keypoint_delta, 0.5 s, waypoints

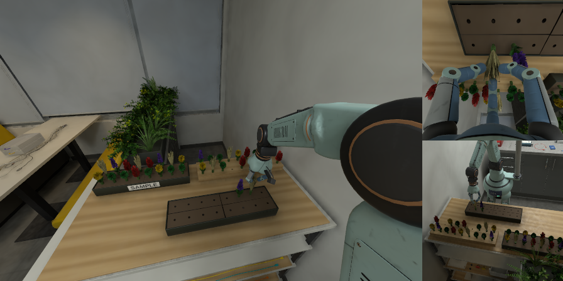R 193 483 443, -2 98 18, -94 -7 33, 26, tips 0 -22 145, 17 11 145, -18 11 145. Base. Camera 660, 0 54 84, 100 0 0

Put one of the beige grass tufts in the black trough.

R500517500486498505514500495t500508497i493494496m509494495 B500500500
